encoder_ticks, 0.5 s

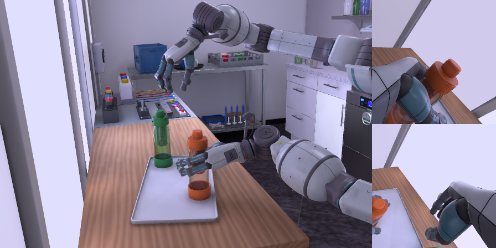R joints 141 75 -102 109 74 -72 27, 705 -463 349, 5 -18 -98, 100 8 4, 35, tips 22 30 154, 30 86 155, 5 86 155. L joints 76 5 -78 98 -12 -67 150, 718 -352 126, 44 -84 -32, -87 -48 5, 83, tips 22 -6 153, 30 -110 155, 5 -110 154. Torso joints 476. Camera 1197 619 576, -41 -86 -29, -89 45 -5
3652,2903,893,3284,2892,1228,2359,35,22,30,154,30,86,155,5,86,155,2918,2102,1161,3159,1909,1281,3759,83,22,-6,153,30,-110,155,5,-110,154,476

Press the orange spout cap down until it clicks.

3653,2903,893,3284,2891,1227,2360,35,22,30,154,30,86,155,5,87,155,2908,2161,1163,3250,1913,1251,3752,84,22,-6,153,30,-110,155,5,-110,154,475
